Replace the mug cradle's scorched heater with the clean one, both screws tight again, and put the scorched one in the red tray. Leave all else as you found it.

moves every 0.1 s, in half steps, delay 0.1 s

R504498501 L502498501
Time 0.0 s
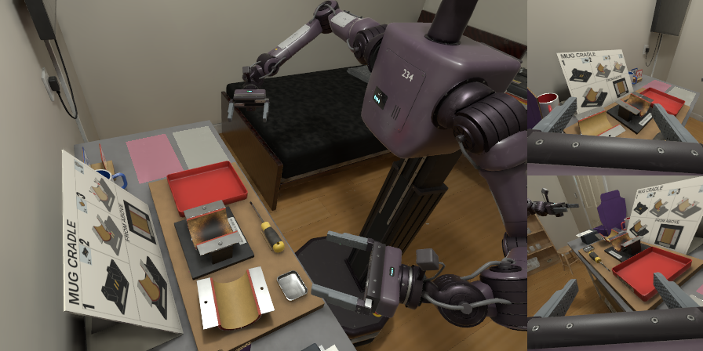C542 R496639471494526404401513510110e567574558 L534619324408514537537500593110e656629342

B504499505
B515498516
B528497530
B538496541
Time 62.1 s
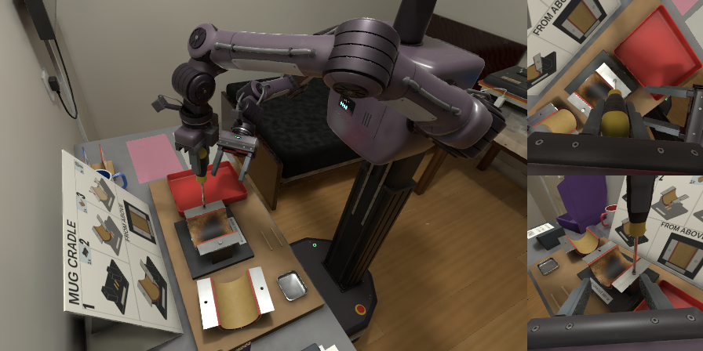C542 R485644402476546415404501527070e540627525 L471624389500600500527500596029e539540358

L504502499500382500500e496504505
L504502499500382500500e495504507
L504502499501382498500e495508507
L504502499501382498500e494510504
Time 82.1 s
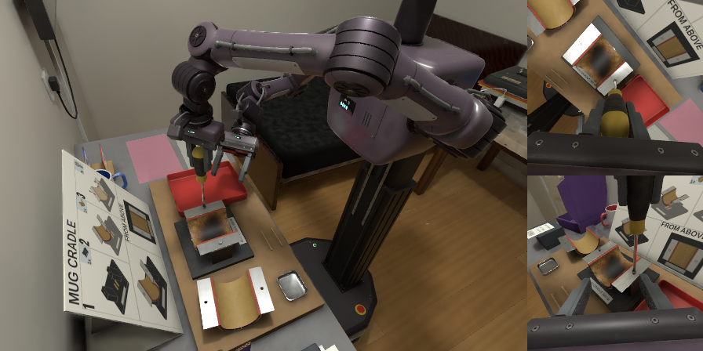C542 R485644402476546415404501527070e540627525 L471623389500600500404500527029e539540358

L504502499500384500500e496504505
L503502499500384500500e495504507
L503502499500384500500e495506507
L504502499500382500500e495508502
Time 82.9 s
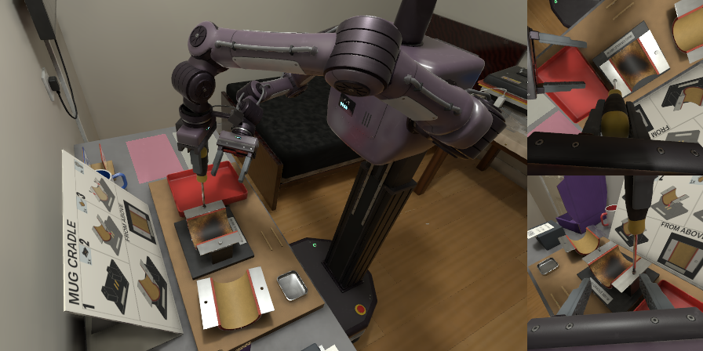C542 R485644402476546415404501527070e540627525 L471623389500600500478500402029e540539359

hold
L504496499
hold
L503498499
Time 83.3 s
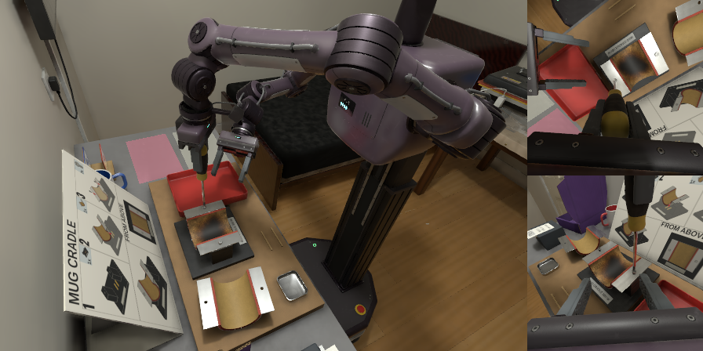C542 R485644402476546415404501527070e540627525 L471621389500600500479500402029e540539359

hold
L504498499500526500500
L504498499500574500500
L503498499500606500500e510476521
L503498499499614502500
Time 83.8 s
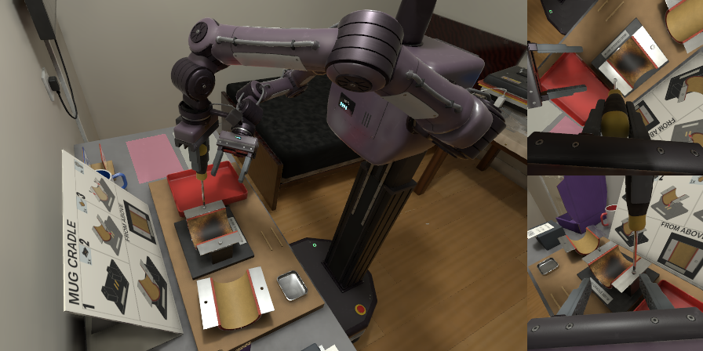C542 R485644402476546415404501527070e540627525 L471621389500600500454500411029e540537360

L504498499499616502500
L504500499500614500500
L503498497500614500500e504494512
L503498499500616500500e501502504
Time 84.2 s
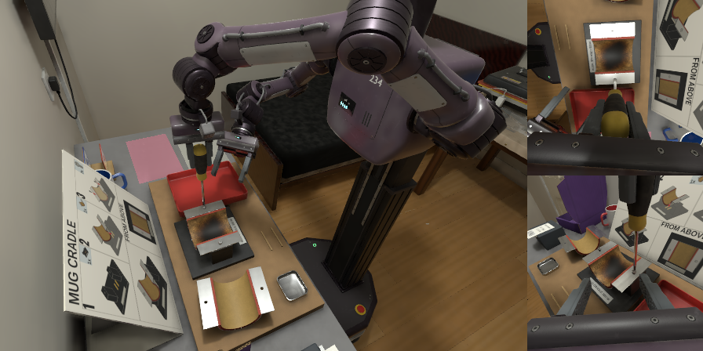C542 R485644402476546415404501527070e540626525 L471621389500600500402500479029e543531364

L503498499500616500500e497504503
L503498499500614500500e499502504
L504498499500614500500e499502504
L504498499500616500500e499502504
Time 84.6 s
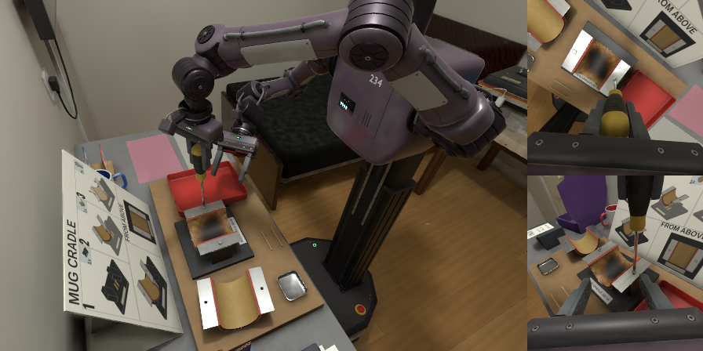C542 R485644402476546415404501527070e540627525 L470621389500600500422500563029e544531364

L504498499500616500500e497504501
L504498499500616500500e497504501
L503498499500616500500e499504504
L503498497500614500500e499504504
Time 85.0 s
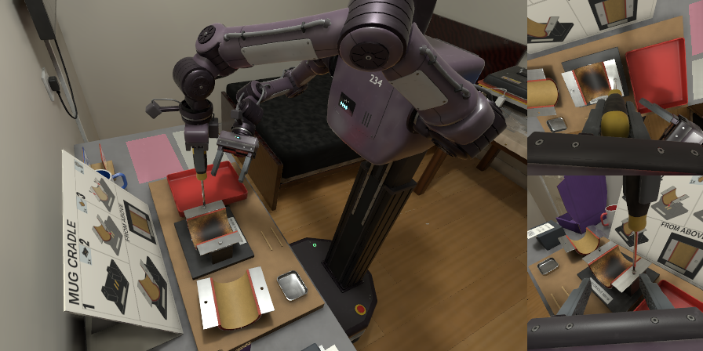C542 R485644402476546415404501527070e540626525 L471621389500600500501500600029e544531364

L504498499502614501500e499500504
L504498499502616501500e497502503
L503498497500616500500e495506502
L503498499500616500500e496506505
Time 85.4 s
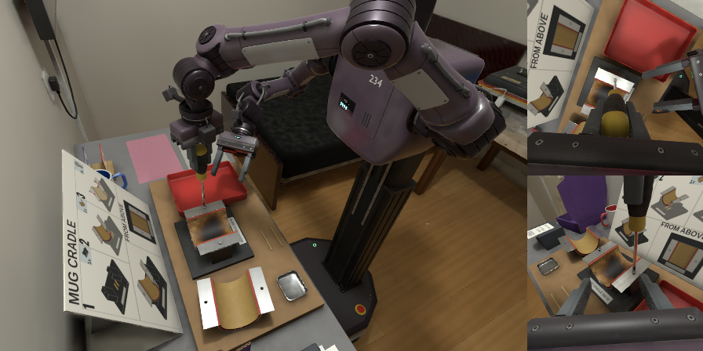C542 R485644402476546415404501527070e540627525 L471621389500600500578500562029e544530364

L504502499500616500500e494506504
L504510499500616500500e494508504
L503510499500562500500e493510502
L504504499500466500500
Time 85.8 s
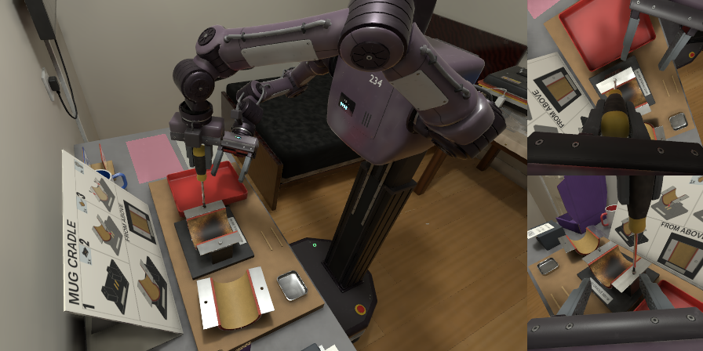C542 R485644402476546415404501527070e540627525 L471622389500600500598500478029e544531364

L504502499500404500500
L503502499500386500500
L503502497502384501500
L505502498502382501500
